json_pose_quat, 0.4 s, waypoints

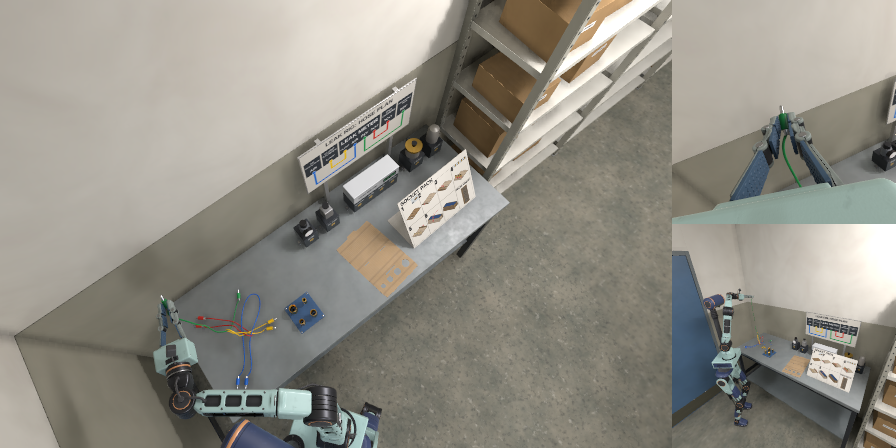R 223 558 1579, 73 66 -18, 67 -74 -2, 14. Base. Camera 191 -49 2737, 34 17 -92, 31 -95 -6
{"arm": {"position": [0.223, 0.558, 1.579], "rotation": [0.234, -0.719, -0.270, -0.596], "gripper": 0.014}, "base": [0.000, 0.000, 0.000]}

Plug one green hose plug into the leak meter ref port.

{"arm": {"position": [0.220, 0.556, 1.726], "rotation": [0.331, -0.629, -0.301, -0.636], "gripper": 0.000}}
